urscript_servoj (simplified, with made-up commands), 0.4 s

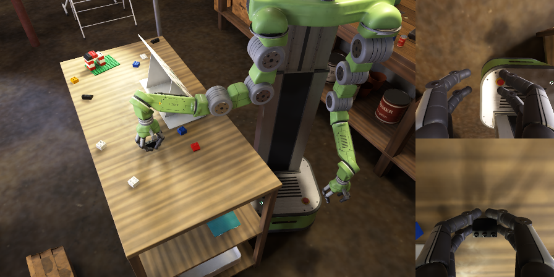R joints 78 4 65 41 125 141 111, 176 -668 818, 0 0 -100, 44 -90 0, 6, tips 19 -13 143, 18 9 141, -18 29 147, -18 -29 147. L joints 3 -22 4 79 160 72 -113, 249 206 442, 0 0 -100, 0 -100 0, 49, tips 18 33 146, 18 -33 146, -18 -33 146, -18 33 146. Torso joints 614. Base. Camera 1128 -453 1865, -68 2 -73, 5 100 -2
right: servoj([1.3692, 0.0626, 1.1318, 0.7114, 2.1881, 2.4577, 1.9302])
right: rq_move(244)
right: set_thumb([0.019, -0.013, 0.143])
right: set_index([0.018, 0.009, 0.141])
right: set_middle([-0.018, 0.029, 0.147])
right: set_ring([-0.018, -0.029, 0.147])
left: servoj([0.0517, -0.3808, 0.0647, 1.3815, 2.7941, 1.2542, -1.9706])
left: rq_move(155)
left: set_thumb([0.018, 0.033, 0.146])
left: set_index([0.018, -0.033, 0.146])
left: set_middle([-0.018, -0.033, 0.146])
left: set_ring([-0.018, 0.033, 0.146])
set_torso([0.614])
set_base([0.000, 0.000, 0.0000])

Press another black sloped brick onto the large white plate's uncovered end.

right: servoj([1.3667, 0.0653, 1.2586, 0.6353, 2.1095, 2.5538, 1.7786])
right: rq_move(255)
right: set_thumb([0.019, -0.007, 0.140])
right: set_index([0.018, 0.000, 0.138])
right: set_middle([-0.018, -0.003, 0.135])
right: set_ring([-0.018, 0.002, 0.135])
left: servoj([0.0531, -0.3805, 0.0645, 1.3810, 2.7947, 1.2537, -1.9718])
left: rq_move(154)
